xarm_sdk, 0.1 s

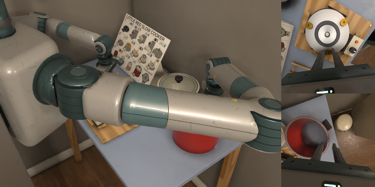R 501 -427 181, 0 0 -100, -70 -71 0, 38. L 515 102 95, 0 1 -100, -97 -25 0, 33. Base. Camera -252 -665 961, 62 46 -64, 58 -81 -2
right.set_servo_cartesian([500.8, -427.0, 181.1, -180.0, 0.3, -44.4])
right.set_gripper_position(251)
left.set_servo_cartesian([515.4, 102.2, 94.8, -179.7, 0.3, -75.3])
left.set_gripper_position(219)
base.move(0.0, 0.0, 0.0)

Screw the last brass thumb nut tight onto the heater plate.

right.set_servo_cartesian([500.4, -427.4, 181.3, -180.0, 0.2, -44.4])
left.set_servo_cartesian([514.2, 101.9, 95.1, -179.3, 0.2, -36.8])
